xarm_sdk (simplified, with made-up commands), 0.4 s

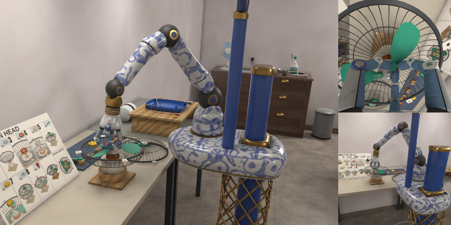R 403 332 142, 7 8 -99, 98 -21 6, 16, tips 0 -16 132, 13 9 132, -13 9 132. Base. Camera -200 1497 682, 28 -92 -28, -95 -30 4
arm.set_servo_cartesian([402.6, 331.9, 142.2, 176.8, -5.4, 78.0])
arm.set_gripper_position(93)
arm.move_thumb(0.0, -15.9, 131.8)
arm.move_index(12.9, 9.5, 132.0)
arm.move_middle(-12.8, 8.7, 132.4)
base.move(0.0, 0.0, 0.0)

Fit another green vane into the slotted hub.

arm.set_servo_cartesian([402.7, 331.7, 142.9, 176.8, -5.4, 77.8])
arm.set_gripper_position(134)
arm.move_thumb(0.0, -20.1, 132.1)
arm.move_index(16.5, 11.8, 132.1)
arm.move_middle(-16.5, 10.1, 132.4)
